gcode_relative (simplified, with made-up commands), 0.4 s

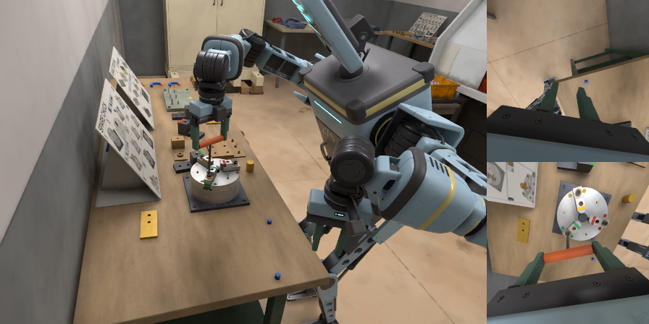R 548 31 228, 1 0 -100, -89 -45 0, 89. L 383 428 182, -1 0 -100, 87 -49 0, 36. Base. Camera 714 813 661, -28 -80 -53, -96 28 8

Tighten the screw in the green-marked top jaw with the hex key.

T1 G91 G1 X0.2 Y-0.1 Z10.0 A0.1 B0.1 C-1.2 S79.1
